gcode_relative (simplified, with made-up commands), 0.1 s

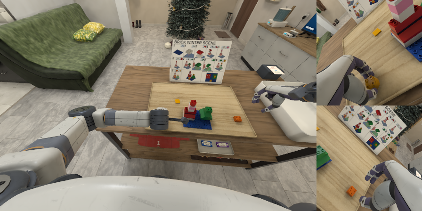R 468 -431 989, 0 0 -100, 99 17 0, 38, tips 15 20 125, 24 73 126, 6 74 125, -10 40 66, -21 39 60. L 436 7 829, 0 1 -100, -100 0 0, 25, tips 15 -26 124, 24 -67 125, 6 -66 125, -10 -40 64, -21 -39 57. Base. Head 5 51. Camera 126 7 1364, 62 6 -78, 9 -100 0

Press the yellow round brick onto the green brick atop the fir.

T1 G91 G1 X0.0 Y0.0 Z0.0 A0.0 B0.0 C0.0 S38.6
T2 G91 G1 X0.0 Y-0.3 Z8.6 A0.0 B0.0 C0.0 S10.4
T2 M100 (ring) 0.0 0.0 -1.0
